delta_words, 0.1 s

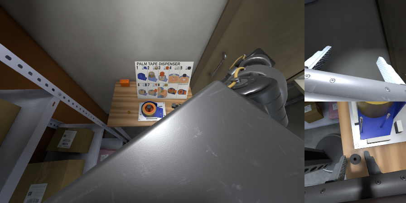R 137 701 267, -50 87 -4, -8 0 100, 42. L -4 -269 394, 46 2 89, 71 60 -38, 110. Base. Head -36 60. Camera 749, 0 87 50, 100 0 0

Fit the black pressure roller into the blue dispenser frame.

R left 3 down 6 near 1 tipaway 0 L near 1 B500500500
